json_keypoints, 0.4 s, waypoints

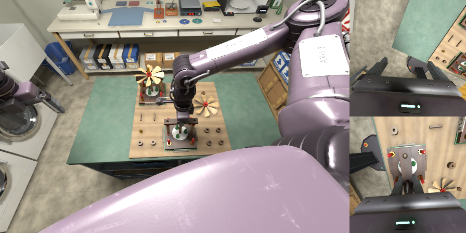R 396 -178 173, 0 0 -100, 93 -36 0, 25. L 532 294 323, 0 0 -100, 0 -100 0, 110. Base. Head -23 59. Camera 119 -26 731, 48 -21 -85, -39 -92 0
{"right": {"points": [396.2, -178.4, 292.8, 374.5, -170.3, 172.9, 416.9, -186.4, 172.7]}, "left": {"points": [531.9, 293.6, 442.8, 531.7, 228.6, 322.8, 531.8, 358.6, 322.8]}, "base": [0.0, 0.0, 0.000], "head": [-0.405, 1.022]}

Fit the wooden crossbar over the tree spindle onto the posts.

{"right": {"points": [396.3, -178.4, 286.6, 381.3, -172.1, 166.6, 411.2, -183.6, 166.6]}, "left": {"points": [532.4, 294.2, 442.3, 532.3, 229.1, 322.3, 532.3, 359.1, 322.2]}, "base": [0.0, 0.1, 0.000], "head": [-0.402, 1.022]}
